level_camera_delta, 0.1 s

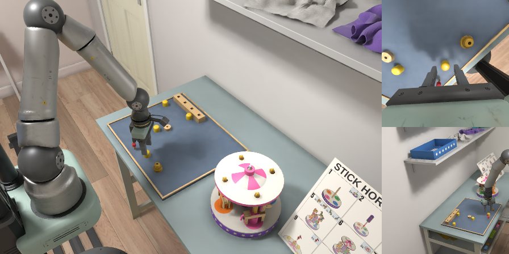R -195 870 869, 1 100 0, -20 0 -98, 42. Camera 1708, -2 67 75, 100 3 0

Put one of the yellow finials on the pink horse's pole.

R497502502500500500500
